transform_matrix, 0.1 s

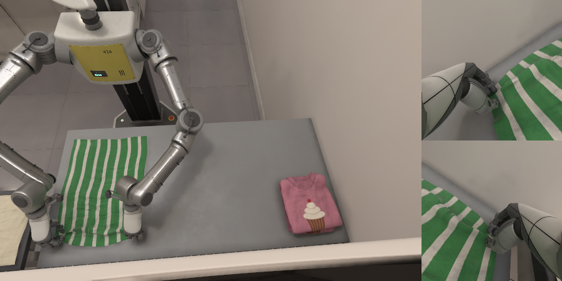R 806 -182 815, 3 5 -100, 100 0 3, 12, tips 17 40 132, 24 68 134, 7 68 134, -11 67 132. L 804 117 815, 3 -5 -100, -100 -2 -3, 15, tips 17 -37 132, 25 -67 134, 6 -70 134, -11 -68 132. Base. Camera 925 396 1844, -44 6 -89, 7 100 3
right matrix: 0.001 1.000 0.030 0.806 0.999 -0.003 0.053 -0.182 0.053 0.030 -0.998 0.815; gripper: 0.012; thumb: 0.017 0.040 0.132; index: 0.024 0.068 0.134; middle: 0.007 0.068 0.134; ring: -0.011 0.067 0.132
left matrix: 0.022 -0.999 0.031 0.804 -0.999 -0.023 -0.048 0.117 0.049 -0.029 -0.998 0.815; gripper: 0.015; thumb: 0.017 -0.037 0.132; index: 0.025 -0.067 0.134; middle: 0.006 -0.070 0.134; ring: -0.011 -0.068 0.132
base: 0.000 0.000 0.000

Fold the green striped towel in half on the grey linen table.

right matrix: 0.001 1.000 0.029 0.806 0.999 -0.003 0.052 -0.182 0.053 0.029 -0.998 0.812; gripper: 0.000; thumb: 0.017 0.049 0.129; index: 0.023 0.062 0.133; middle: 0.007 0.065 0.133; ring: -0.011 0.066 0.132
left matrix: 0.022 -0.999 0.031 0.803 -0.999 -0.024 -0.048 0.117 0.048 -0.030 -0.998 0.812; gripper: 0.003; thumb: 0.017 -0.046 0.129; index: 0.024 -0.062 0.133; middle: 0.006 -0.067 0.134; ring: -0.011 -0.067 0.132
